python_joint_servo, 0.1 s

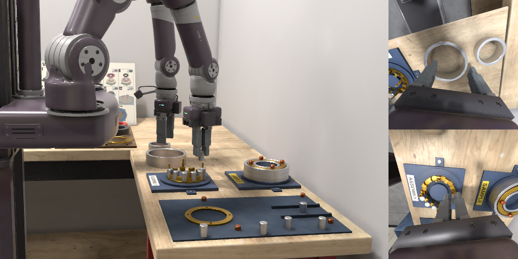R joints -34 25 33 94 0 27 108, 378 21 86, 1 0 -100, 96 26 1, 15. L joints 11 16 34 124 1 7 -36, 309 237 80, 0 0 -100, 41 91 0, 73. Torso joints 715. Base. Camera 108 -1194 390, 20 96 -19, 98 -19 4
right.servo_j([-0.585, 0.443, 0.582, 1.637, -0.004, 0.470, 1.892])
right.gripper.move(0.015)
left.servo_j([0.191, 0.271, 0.586, 2.164, 0.017, 0.122, -0.628])
left.gripper.move(0.073)
torso.move(0.715)
base.move(0.000, 0.000, 0.000)

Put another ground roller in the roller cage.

right.servo_j([-0.585, 0.453, 0.585, 1.632, -0.004, 0.462, 1.892])
right.gripper.move(0.010)
